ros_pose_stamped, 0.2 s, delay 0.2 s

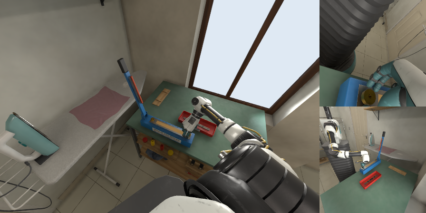R 303 -429 97, 1 1 -100, -18 98 1, 32, tips 15 23 124, 24 70 125, 6 70 125, -10 40 66, -21 39 60. Base. Head -33 46. Camera 58 -50 793, 58 -37 -72, -54 -84 0
pose: {position: {x: 0.3030, y: -0.4294, z: 0.0975}, orientation: {x: -0.091, y: 0.996, z: 0.007, w: 0.003}}
gripper: {position: 0.0316}
thumb: {thumb_x: 0.0147, thumb_y: 0.0234, thumb_z: 0.1243}
index: {index_x: 0.0239, index_y: 0.0699, index_z: 0.1252}
middle: {middle_x: 0.0065, middle_y: 0.0701, middle_z: 0.1254}
ring: {ring_x: -0.0100, ring_y: 0.0400, ring_z: 0.0661}
little: {little_x: -0.0212, little_y: 0.0394, little_z: 0.0596}
base: {forward: 0.0000, left: 0.0000, turn_left: 0.000}
head: {pan: -0.569, tilt: 0.808}

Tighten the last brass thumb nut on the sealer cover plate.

pose: {position: {x: 0.3026, y: -0.4302, z: 0.0967}, orientation: {x: -0.150, y: 0.989, z: 0.003, w: -0.002}}
gripper: {position: 0.0317}
thumb: {thumb_x: 0.0142, thumb_y: 0.0233, thumb_z: 0.1246}
index: {index_x: 0.0239, index_y: 0.0694, index_z: 0.1251}
middle: {middle_x: 0.0065, middle_y: 0.0702, middle_z: 0.1253}
ring: {ring_x: -0.0101, ring_y: 0.0400, ring_z: 0.0659}
little: {little_x: -0.0209, little_y: 0.0389, little_z: 0.0592}
base: {forward: -0.0001, left: 0.0000, turn_left: 0.000}
